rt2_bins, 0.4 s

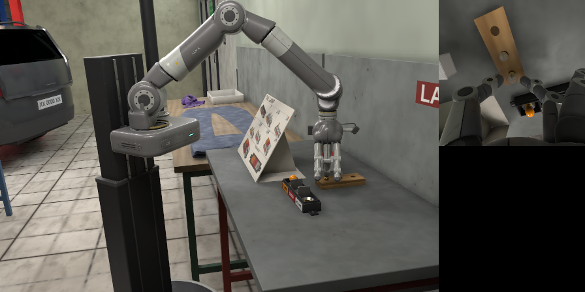R 592 302 67, 0 -1 -100, 37 -93 1, 33, tips 0 -29 176, 30 123 159, 0 27 178, -30 123 159. Base. Camera 1048 -925 533, -58 77 -28, 81 58 -6

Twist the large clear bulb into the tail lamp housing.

0 128 128 125 128 128 128 226 128 131 128 128 128 128 128 124 128 128 128 128 128 128 128
